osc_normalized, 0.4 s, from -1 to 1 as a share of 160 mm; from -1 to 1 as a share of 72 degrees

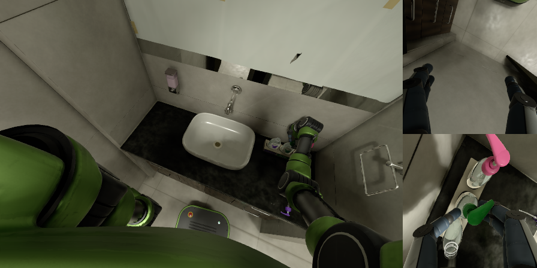R 659 -432 143, -11 -28 -95, -91 -36 21, 32, tips 0 -25 145, 12 24 146, -12 24 147. L 134 593 122, 7 19 -98, -98 -19 -10, 126, tips 0 75 145, 12 -74 147, -12 -74 146. Base. Camera 100 17 955, 51 13 -85, 24 -97 0

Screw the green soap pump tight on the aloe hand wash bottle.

[-0.010, 0.002, 0.000, 0.003, 0.000, 0.644, 0.42, 0.000, -0.006, 0.000, 0.000, 0.007, 0.000, 0.000, 0.000, 0.000, 0.000, 0.000, 0.000, 0.000, 0.000, 0.000, -1.00, 0.000, 0.000, 0.000, 0.000, 0.000, 0.000, 0.000, 0.000, 0.000, 0.000, 0.000, 0.000]
